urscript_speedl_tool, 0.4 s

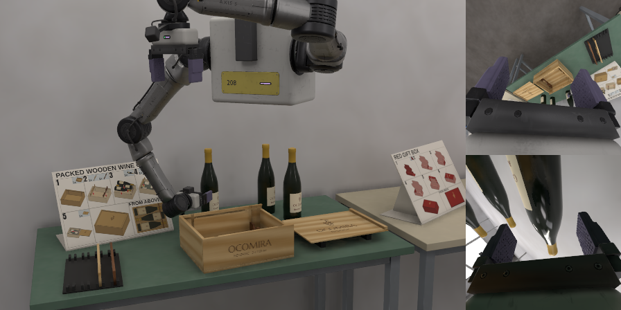R -152 619 2144, 47 0 88, -88 0 47, 92. L -129 84 1247, 0 100 0, -85 0 52, 94. Base. Camera 748, -1 21 98, 100 2 0

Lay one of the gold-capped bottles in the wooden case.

speedl(in_tool([0.001, -0.001, 0.121, -0.02, 0.00, 0.00]), a=5) # right
rq_move(6) # right
speedl(in_tool([0.000, 0.000, 0.000, 0.00, 0.00, 0.00]), a=5) # left
rq_move(0) # left
set_base([0.000, 0.000, 0.000])
